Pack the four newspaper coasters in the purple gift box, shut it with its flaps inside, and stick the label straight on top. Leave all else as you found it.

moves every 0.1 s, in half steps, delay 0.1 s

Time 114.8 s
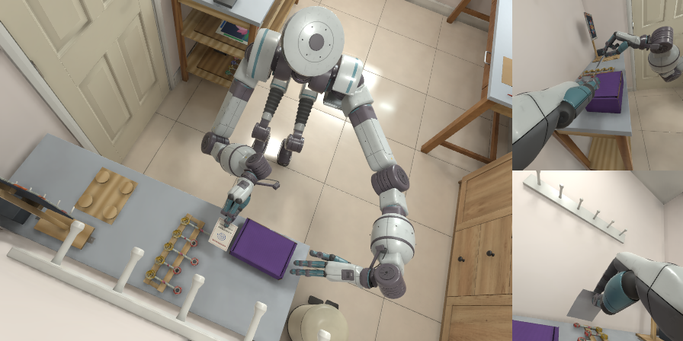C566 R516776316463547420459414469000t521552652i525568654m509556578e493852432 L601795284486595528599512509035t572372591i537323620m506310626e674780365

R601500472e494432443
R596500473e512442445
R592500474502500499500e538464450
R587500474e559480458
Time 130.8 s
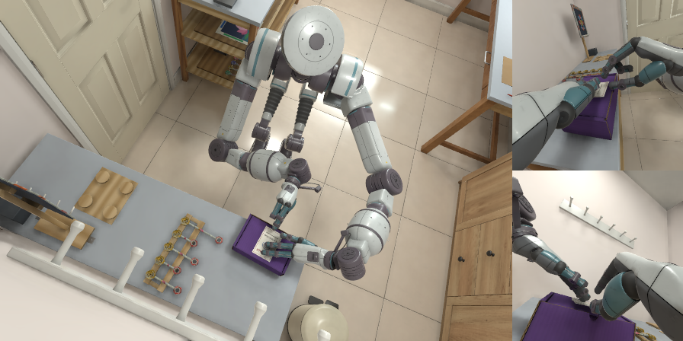C566 R557790320466547419460414468005t522540653i524577655m509554593e504850426 L577807302488594532599511505036t572372591i537323620m506310625e674793367

R493512525 L500518490m493528523
R488516545 L496510483e465466486
R485518555 L493504480
R486522552e474520533 L498504487
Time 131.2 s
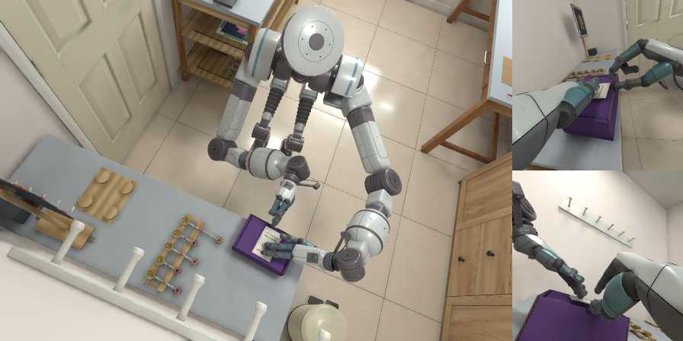C566 R555792327466547419460414468005t522540653i524577655m509554593e501854431 L576806300489594532599510504033t572372591i537323620m509315630e670789365

R487532541 L510510503m490522517
R484540526 L518518519m489521515
R487548512 L525520529m491520515
R484548502e480516531 L526522533m494518514
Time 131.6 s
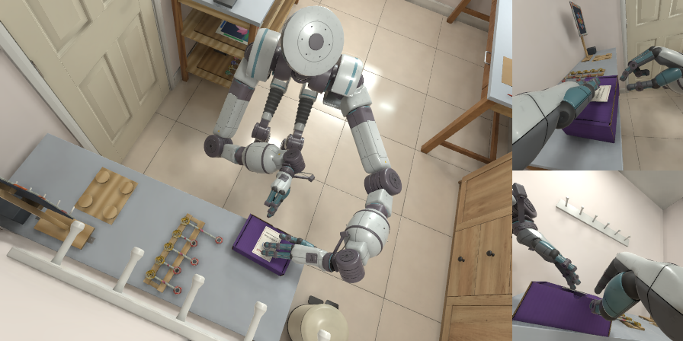C566 R552798334466547419460414468005t522540653i524577655m509554593e496859438 L577804302491594532600508504032t572372591i537323620m503317633e674790366

R485550496e481512528 L524522534m496517514
R487542495e483510524 L522522534m497516513
R493528497 L521522537m498515513
R498512497 L521522537m500514513
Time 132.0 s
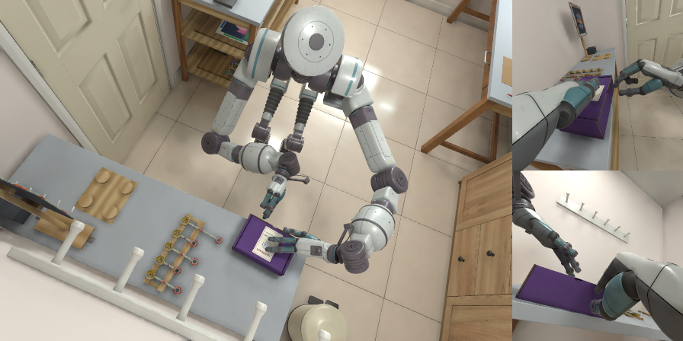C566 R549807334466547419460414468005t522540653i524577655m509554593e493861443 L582804309491594532600508506033t572372591i537323620m497315630e682792369

L523522535m502514512
L521520537m505515514
L521520537m506514514e524496510
L520520538m505513513e524494510
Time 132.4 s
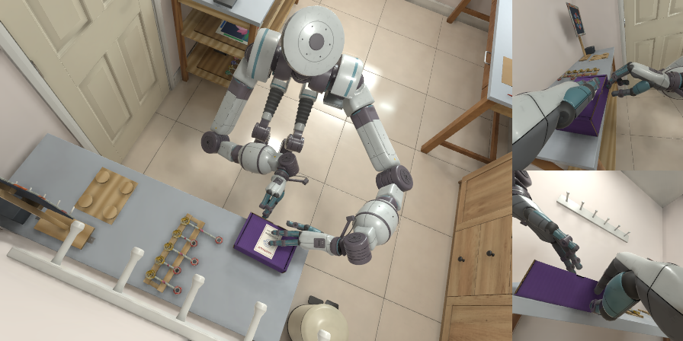C566 R549807334466547419460414468004t522540653i524576655m509554593e493861443 L585805315491594532599507507034t572372591i537323620m498313628e689793373

L521518537m505513512
L516516533m506513512
L511516519m506513512
Ri500502501 Lm505511511
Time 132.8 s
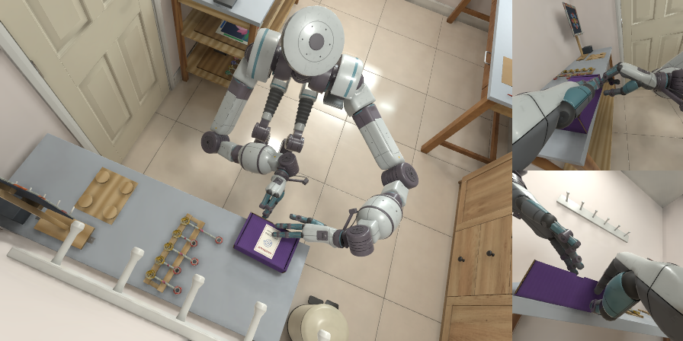C566 R549807334466547419460414468004t522540653i524576655m509554593e493861443 L588805321492594532600507507034t572372591i537323620m506313629e695794375

Lm504510510
Lm503510510
Rt500499500 Lm502510509
Ri499503500 L501512509m501510509
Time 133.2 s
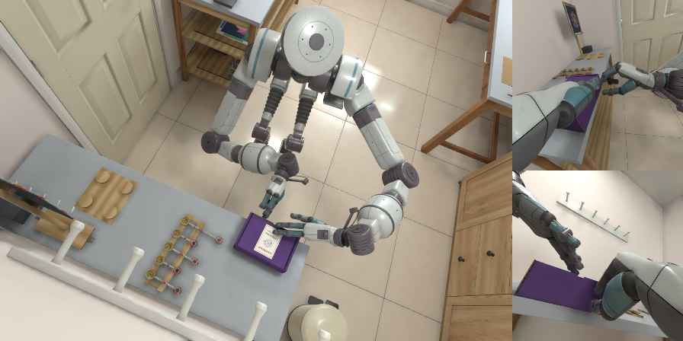C566 R549807334466547419460414468004t521540653i524575655m509554593e493861443 L589805321492594533600506507034t572372591i537323620m508312628e695794375

L505512514m500509509
L506510515
Ri499503501 L508508514m499509508
L505486511m499508508
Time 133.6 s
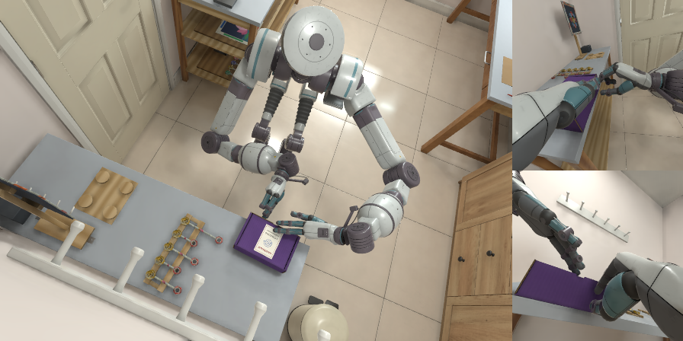C566 R549807334466547419460414468005t521540653i524576655m509554593e493861443 L590805324493594533600505506034t572372591i537323620m508313628e696794376

L506458508
R496502491 L518440504m498505505
R491500484 L540438504m499496496e513464501
R489500478 L566450502m499492492e535470514
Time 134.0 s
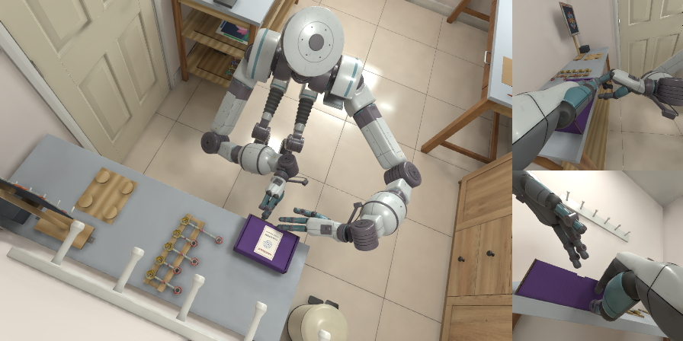C566 R548808333466547419460415468006t521540653i523578655m509554593e493861442 L593795325496594534600502505031t572372591i537323620m507318634e697789376

R491500477i499500500 L582460501m499492492e545478522
R491500477i500499500 L588468503e549484527
R488502477 L588468503e547484528
R488500477 L588466503e544484527
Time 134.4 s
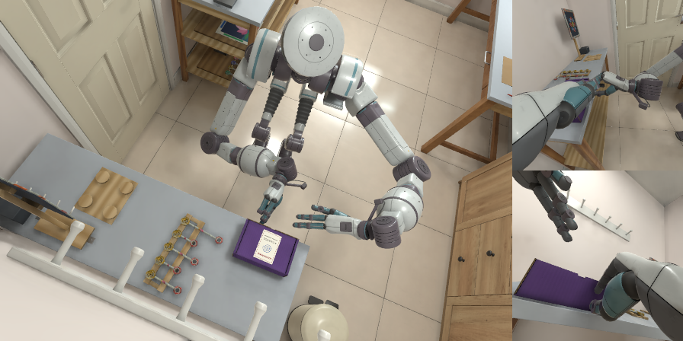C566 R546808327465547419460415468005t521540653i523577655m509554593e493859441 L613787326496594534600502505035t572372591i537323620m506310626e706785381

R489502478 L587468502e541484527
R493502483i500500499 L563478502
L533488501
R504494517 L508498501
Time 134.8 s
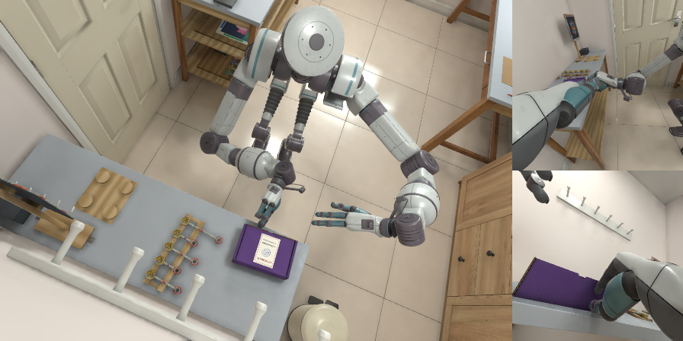C566 R545808325465547419460414467005t521540653i524576654m509554593e492858440 L623783326496594534600502505035t572372591i537323620m506310626e712783385

R510488542t500499500i500502500e497506507
R513480562e494508512 L500500500
R506474567t500497500i500503500e490506514
R491464570t500494500i499505500e484502516
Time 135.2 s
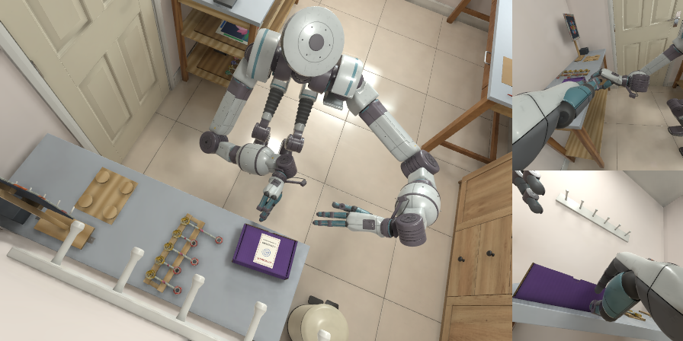C566 R547803337466547419460414468009t521538653i524579654m509554593e491860442 L624783326496594534600502505035t572372591i537323620m506310626e712783385

R477456571t500497500i499502500e476498515
R468450572t500496500i499504500e472494513
R465448572i500502500e471490511
R468444572t500495500i499505500e471488508
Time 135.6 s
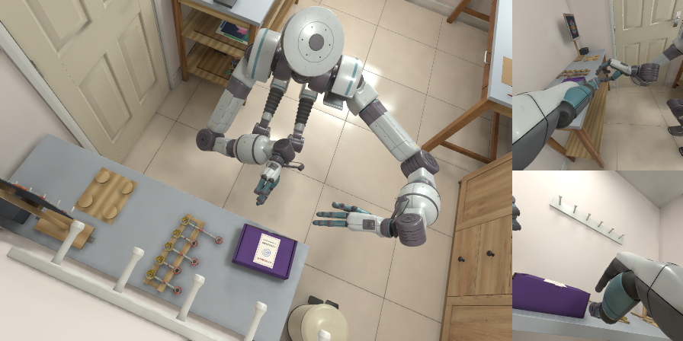C566 R540793351466547419460415467015t521533653i523583654m509554593e485859445 L624783326496594534600502505035t572372591i537323620m506310626e712783385

R468446569t500498500i500502500e475486506
R476462552t500496500i499504500e482490503
R487482526t500493500i499507500
R497496507t500492500i499508500
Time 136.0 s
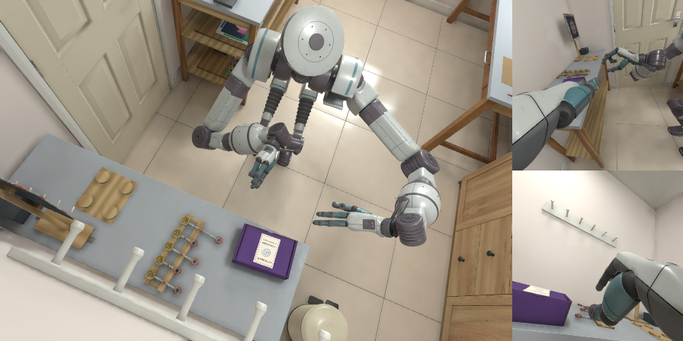C566 R536787360466547419460415467022t521529653i522588654m509554593e481857446 L624783327496594534600502505035t572372591i537323620m506310626e712783385

R500498500
hold
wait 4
R501498502
hold
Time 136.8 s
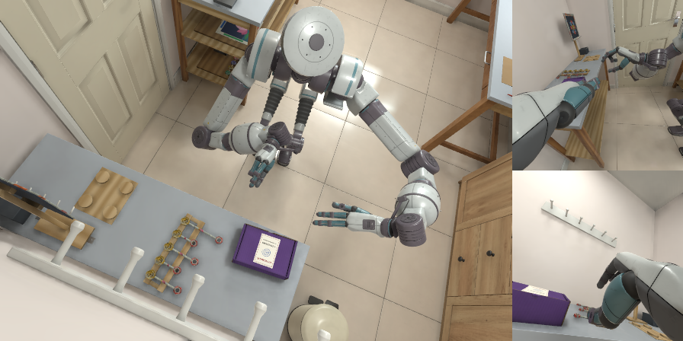C566 R536787360466547419460415468030t521523653i522593654m509554593e482857446 L624783326496594534600502505035t572372591i537323620m506310626e712783385

R501498502
hold
hold
L464510474
L430518447
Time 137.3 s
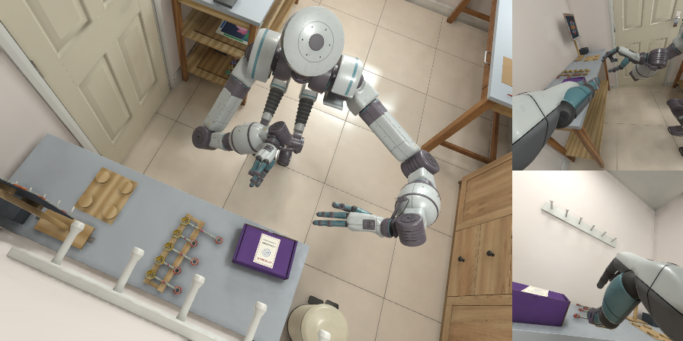C566 R536786361466547419460415468030t521523653i522593654m509554593e482857446 L624783326496594534600502505035t572372591i537323620m506310626e711783384

L406526430
L404526428e408494447
L407524431
L410520432
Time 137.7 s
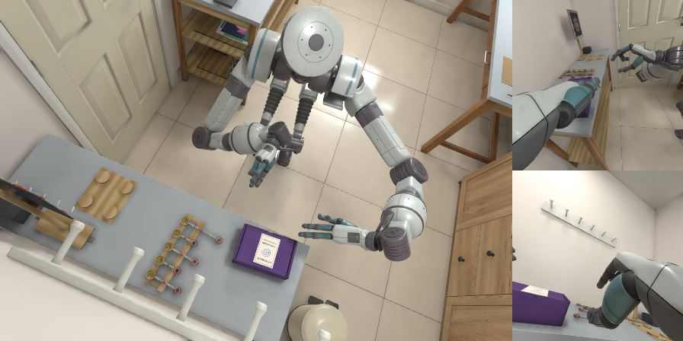C566 R536786360465547419460415468030t521523653i522593654m509554593e482857445 L604788311497594535600502505035t572372591i537323620m506310626e692782372

L408522433
L410524432
L417528439
L430532450e419488479
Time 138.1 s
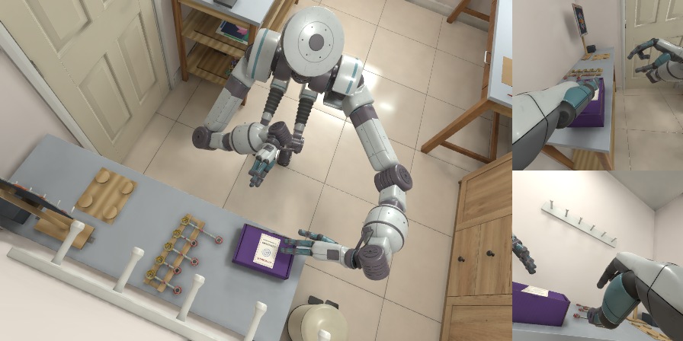C566 R536786360465547419459415468030t521523653i522593654m509554593e482857445 L588792299497593535600502505035t572372591i537323620m506310626e671781364

L451536466
L470538479
L486540490
L495536496
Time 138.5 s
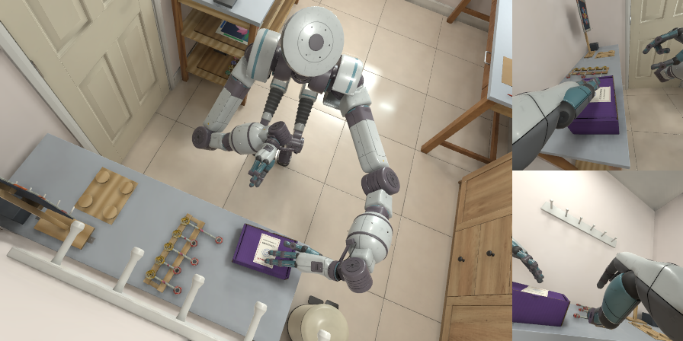C566 R536786361466547419460415468030t521523653i522593654m509554593e482857445 L579800293497594535600501505035t572372591i537323620m506310626e662782363

L499530498498500501500
L502526499
L500520500
L500516500
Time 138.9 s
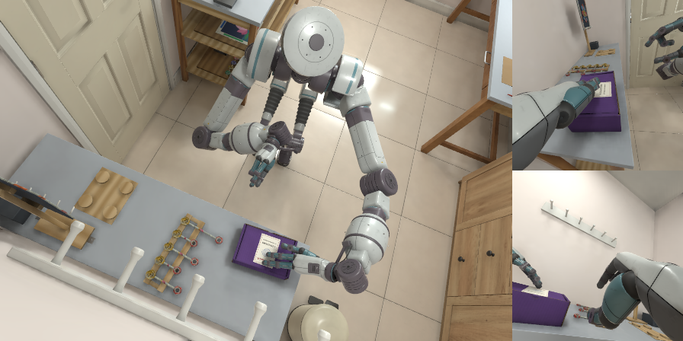C566 R536786361466547419460414468030t521523653i522593654m509554593e482857446 L579805292495594534600503505037t572372591i537323620m507308623e664785363

Lm498504504
L497502500m498504505
L497476500m497505506
L501448502
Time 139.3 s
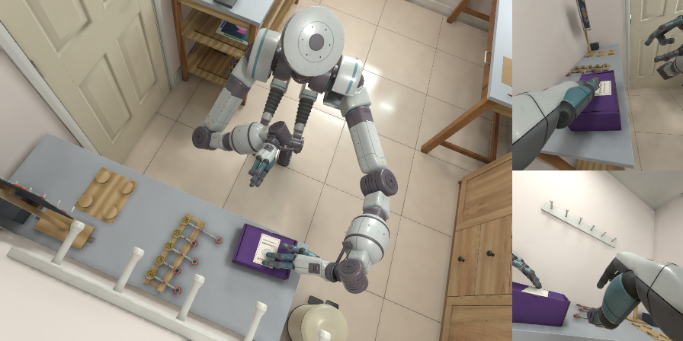C566 R536786361466547419460415468030t521523653i522593654m509554593e482857446 L579805292494594534600504505036t572372591i537323620m508308623e664785363

L521430509m498504504e510458500
L548430520m500500499e538464505
L579442527m501498498e569480514
L596456535
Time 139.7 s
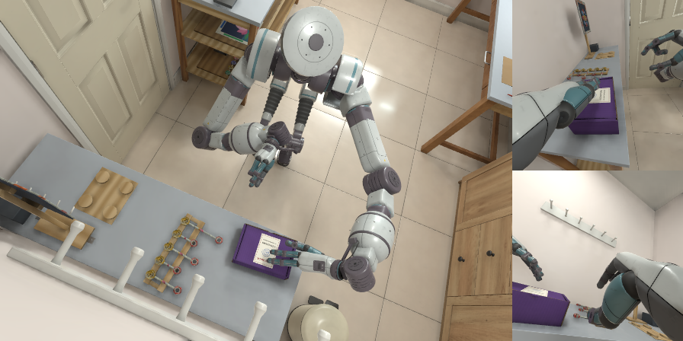C566 R536786361466547419459415468030t521523653i522593654m509554593e482857446 L587791296496594533600502505035t572372591i537323620m505312627e670779364

L606462538
L605462541
L605462541
L598464538e576488531
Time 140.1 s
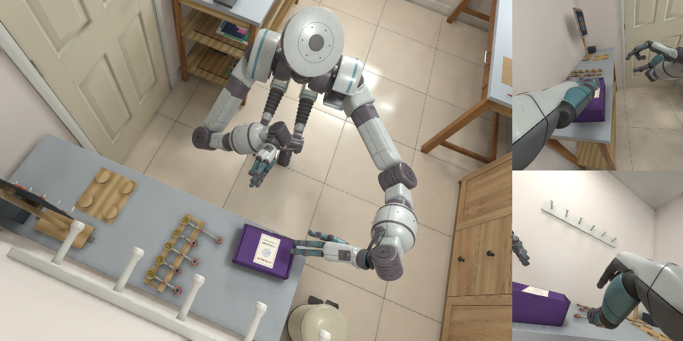C566 R536786361466547419460415467030t521523653i522593654m509554593e482857445 L605784303496594533600502505035t572372591i537323620m506310626e688779370

L569476524e552490524
L534488513
hold
L500502500
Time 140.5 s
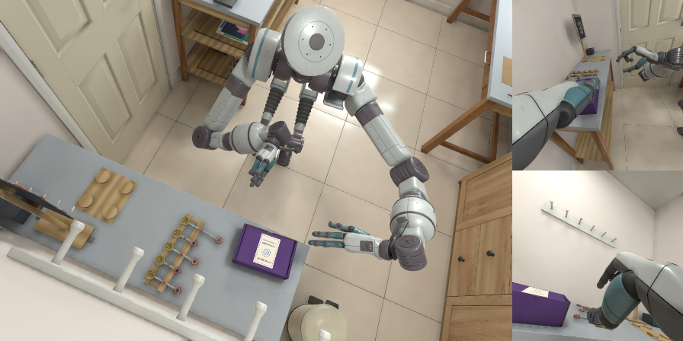C566 R536786361466547419460414468030t521523653i522593654m509554593e482857446 L617780308496594534600502505035t572372591i537323620m506311626e695778374

hold
hold
L500498500
hold
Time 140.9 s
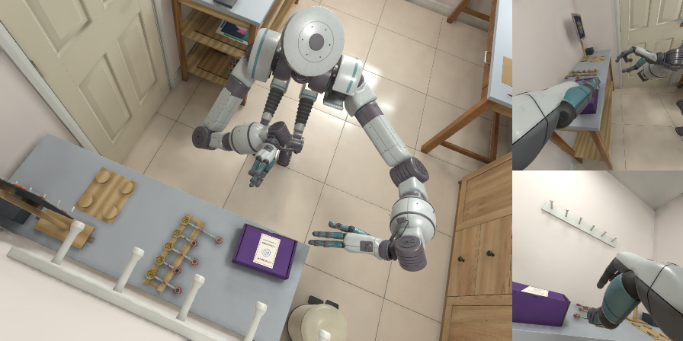C566 R536786361466547419460415468030t521523653i522593654m509554593e482857446 L617780307496594534600502505035t572372591i537323620m506311626e695778374

hold
L499500498
hold
hold
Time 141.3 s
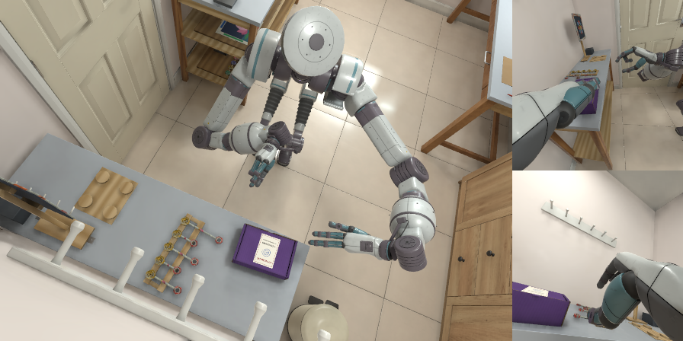C566 R536786361466547419460415468030t521523653i522593654m509554593e482857446 L617780307496594534600502505035t572372591i537323620m506311626e695778374

hold
hold
hold
hold
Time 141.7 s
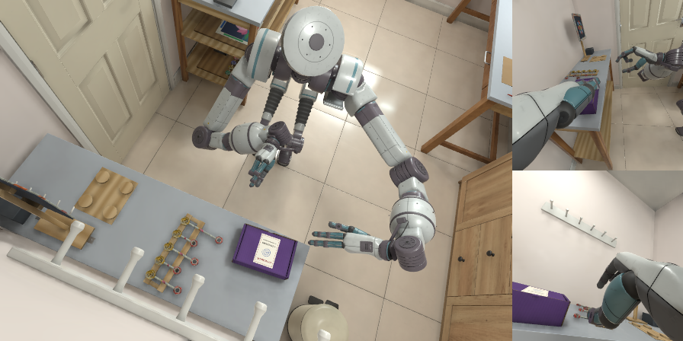C566 R536786361466547419460415468030t521523653i522593654m509554593e482857446 L617780307496594534600502505035t572372591i537323620m506311626e695778374

hold
hold
hold
hold
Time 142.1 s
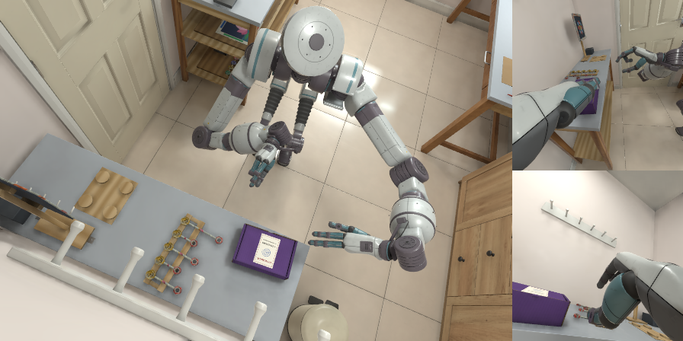C566 R536786361466547419460415468030t521523653i522593654m509554593e482857446 L617780307496594534600502505035t572372591i537323620m506311626e695778374

done
